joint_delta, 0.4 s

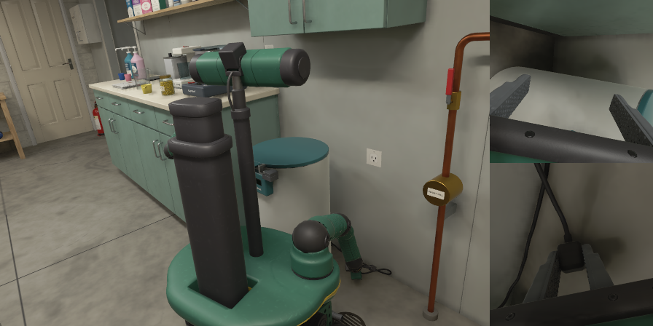R joints -9 106 -7 51 -27 -20 105, 663 -111 41, 62 19 -76, -66 -39 -64, 31. L joints 67 -2 -7 126 60 62 -38, 345 469 641, 78 -7 -62, 57 -31 76, 110. Torso joints 133. Base. Camera -751 -650 1260, 71 60 -36, 61 -79 -11

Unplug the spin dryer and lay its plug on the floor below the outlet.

R508518509471481512508469 B500500500
